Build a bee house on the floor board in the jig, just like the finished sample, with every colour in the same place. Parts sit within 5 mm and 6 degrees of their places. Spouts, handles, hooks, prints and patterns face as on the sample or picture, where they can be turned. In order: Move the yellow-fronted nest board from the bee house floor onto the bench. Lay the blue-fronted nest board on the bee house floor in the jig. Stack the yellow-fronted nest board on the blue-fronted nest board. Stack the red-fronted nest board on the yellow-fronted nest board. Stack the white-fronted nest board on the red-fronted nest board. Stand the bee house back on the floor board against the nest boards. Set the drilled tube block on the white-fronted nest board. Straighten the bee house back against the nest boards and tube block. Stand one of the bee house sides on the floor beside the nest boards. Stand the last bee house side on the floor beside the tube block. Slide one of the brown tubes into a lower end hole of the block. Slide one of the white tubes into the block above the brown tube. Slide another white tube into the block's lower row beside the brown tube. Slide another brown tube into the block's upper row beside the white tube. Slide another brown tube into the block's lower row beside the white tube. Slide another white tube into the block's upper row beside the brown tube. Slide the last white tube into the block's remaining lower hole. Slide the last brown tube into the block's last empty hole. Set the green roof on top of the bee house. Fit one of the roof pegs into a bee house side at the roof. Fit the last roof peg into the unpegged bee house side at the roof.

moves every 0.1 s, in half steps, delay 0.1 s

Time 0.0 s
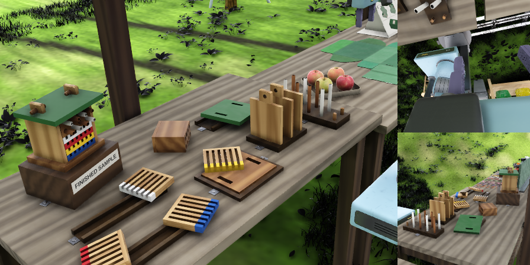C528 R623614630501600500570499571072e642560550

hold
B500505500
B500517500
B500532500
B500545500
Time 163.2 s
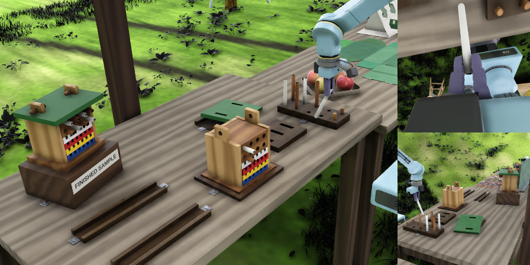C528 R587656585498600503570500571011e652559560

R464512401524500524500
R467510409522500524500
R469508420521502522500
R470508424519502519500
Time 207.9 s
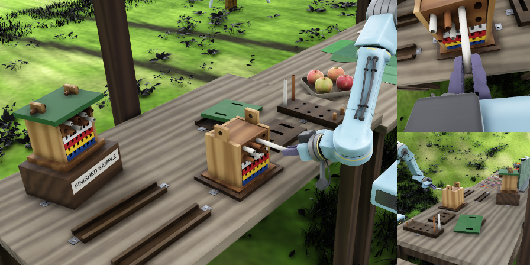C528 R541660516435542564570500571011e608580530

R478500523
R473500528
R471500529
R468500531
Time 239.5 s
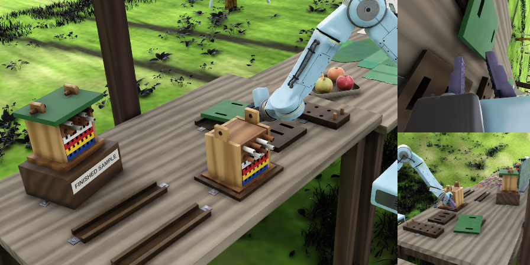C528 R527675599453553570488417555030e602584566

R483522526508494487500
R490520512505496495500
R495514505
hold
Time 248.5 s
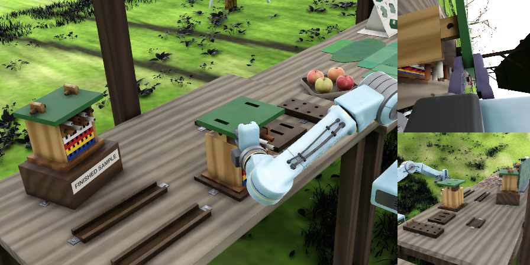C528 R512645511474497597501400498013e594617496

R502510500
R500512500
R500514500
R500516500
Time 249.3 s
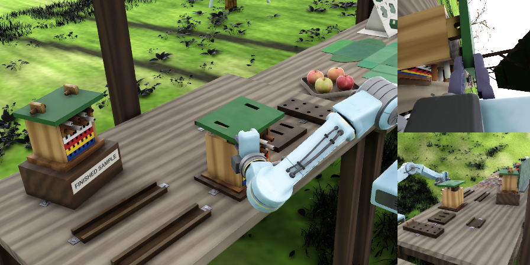C528 R512649512474495596503400495014e593620495

R500516498
R500518498
R502518498
R502514498
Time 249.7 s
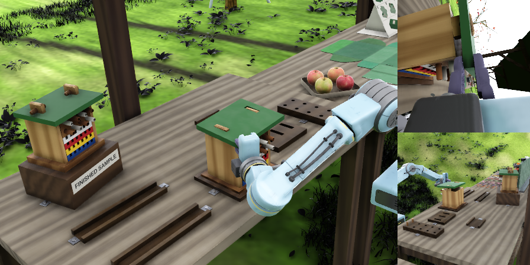C528 R512652512474495596501400495014e593621495

R502512498
R500514498
R500514498
hold
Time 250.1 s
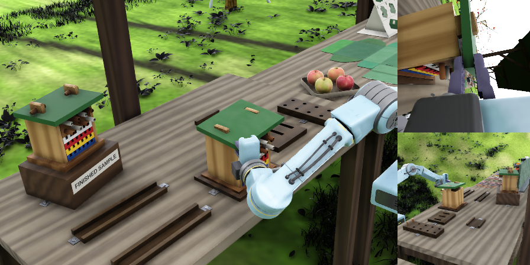C528 R512653512474495596503400495014e592622495

hold
hold
R500500500502500500500
hold
hold
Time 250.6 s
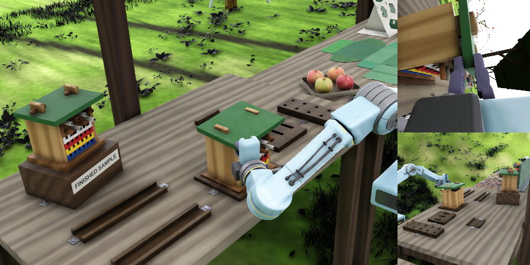C528 R512653512474493596503400493014e592623494

hold
R500500500502500500500
hold
hold
hold
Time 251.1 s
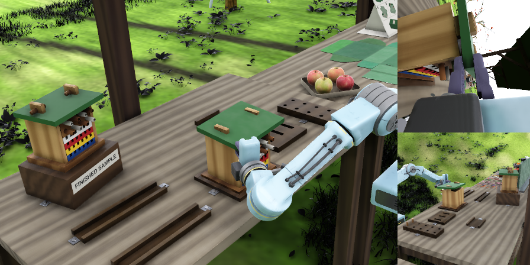C528 R512653512474492596504400492013e593623494

R500500500502500500500
hold
hold
hold
R500500500498500500510
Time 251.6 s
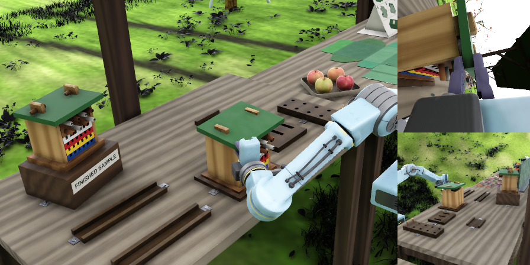C528 R512653512474491596505400492013e593623494

hold
hold
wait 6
R502500500
hold
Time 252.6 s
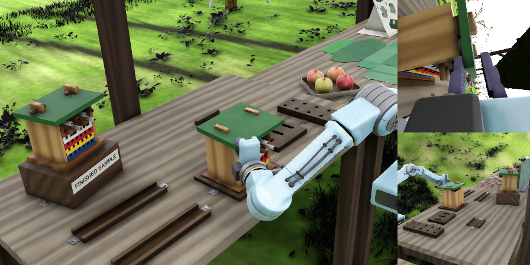C528 R512653512474492596504400493023e592623494

hold
hold
R501504494
R504510487
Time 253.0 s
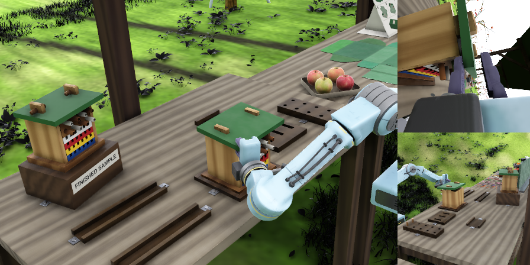C528 R512653512474492596504400493024e593623494

R511508471498500498500
R519498463494500497500
R531478471486500498500
R539460488479500494500
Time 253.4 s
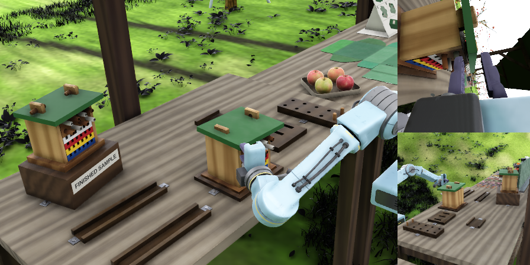C528 R515654505474495596503400496023e594624491

R538448513471500491500
R529446529465500490500
R519450546465500492500
R511454555465498492500
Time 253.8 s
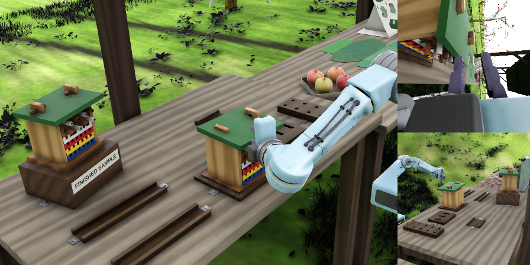C528 R523641511475521594496402521024e601601502

R502464559463498490500
R495470562463500490500
R489478565463500490500
R487488565465500490500
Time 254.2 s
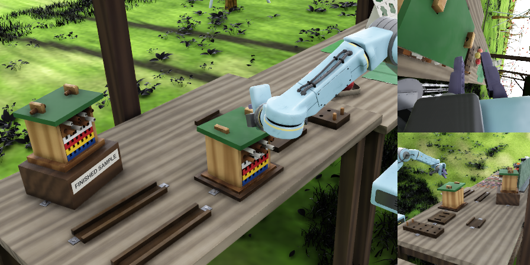C528 R522635523476545586490411544024e603590514

R481498566465500490500e492476580
R474506567465498492500e488486579
R471514562469500493500e487496567
R474520546475500494500
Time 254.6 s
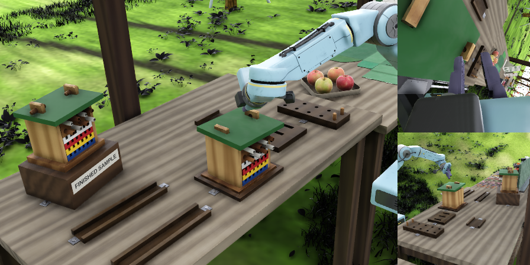C528 R518635538480567571484426565024e602585531

R480528531483500495500
R490532521490500496500
R497526508
R498518502
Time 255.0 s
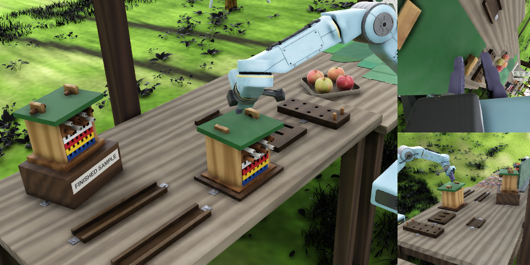C528 R514641544482575563481434573023e599586539

R500514500
R500514500
R500512500
R500512500
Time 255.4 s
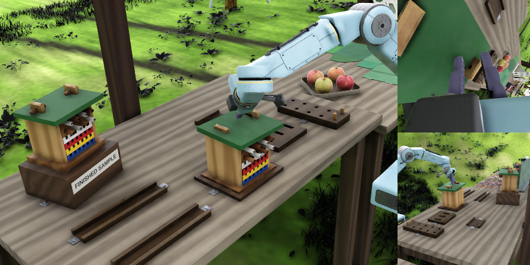C528 R514645544482575564481434573023e598587540

R500512500
R500512502
R500508500
R500504500
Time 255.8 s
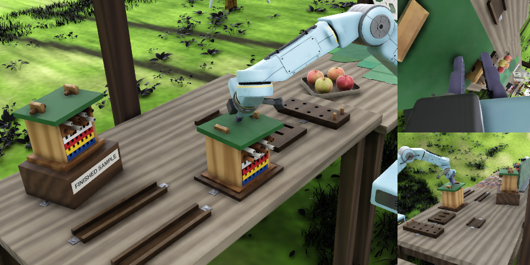C528 R514647544482575564481434573023e597587540

R500502500
hold
hold
R500498500
R498494500
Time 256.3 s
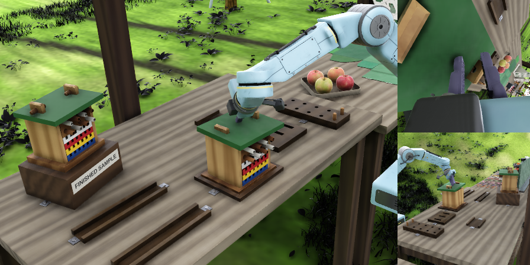C528 R514647544482575564481434573023e597587540

R493492495
R487494492
R484498489
R481502491
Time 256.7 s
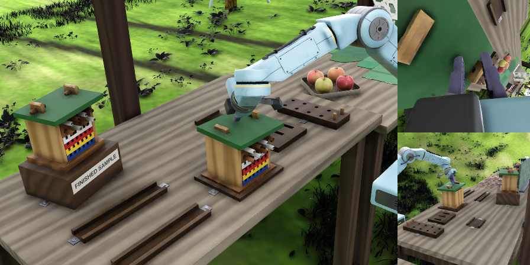C528 R512646543482575564481434573024e596588539

R487506494
R494510497
R498510500
R498512500
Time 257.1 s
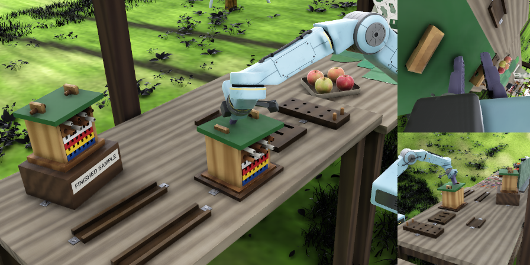C528 R510647542482575564481434573024e594591537

R500516500
R500512500
R500506500
R500506500
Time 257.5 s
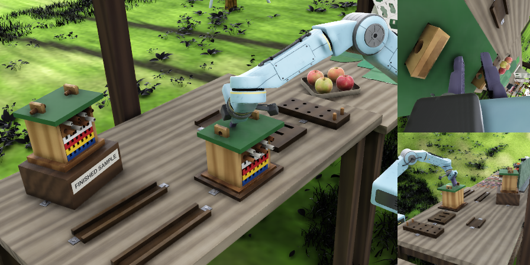C528 R510649542482575564481434573023e593592537

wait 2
R500498500
R500486500
R504464503500502502500
R511448506499506504497
R526450517499516508500
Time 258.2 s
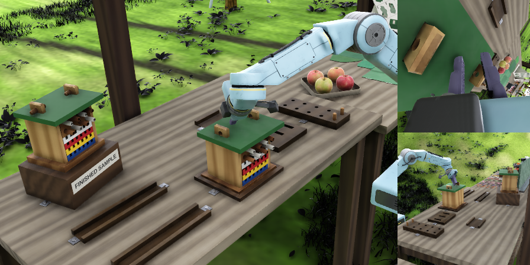C528 R511644542482575564483434573023e596589537

R538462525500524510500
R549472535500530512500
R552484537500534514500
R554492540499534516500
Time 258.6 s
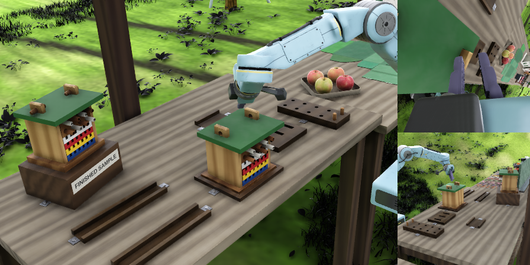C528 R518637547487574566499433575020e601584539

R552498539500534514500
R550502539500534514500
R548508539502536514500
R549508537502534514500e521484522
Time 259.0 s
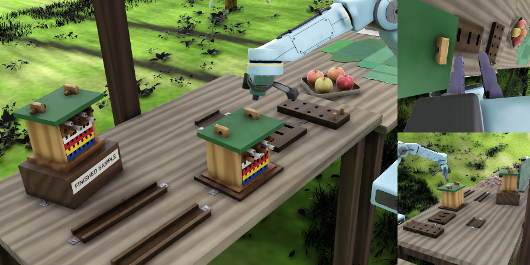C528 R529636556495573568526435572020e608578542

R548512539500534514500e520484524
R546512538500534514500
R545514534500534514500
R545516534499534516500
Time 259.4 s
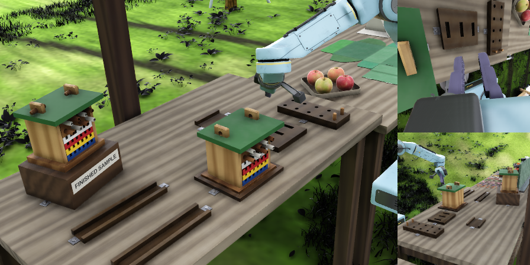C528 R540639564505573568551440562020e613574546

R547518536499534516500
R545518534500534514500
R543520534500534514500
R545520534500536514500
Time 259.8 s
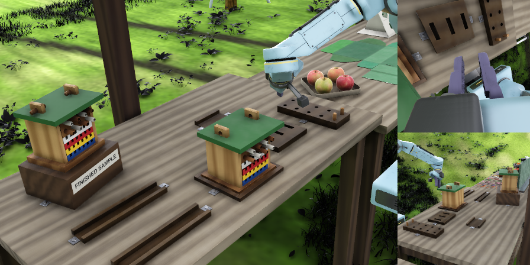C528 R549643571513574566571447546020e617571550

R543520532500534514500
R543522532500534514500
R543524532499534516500
R543524534499534516500
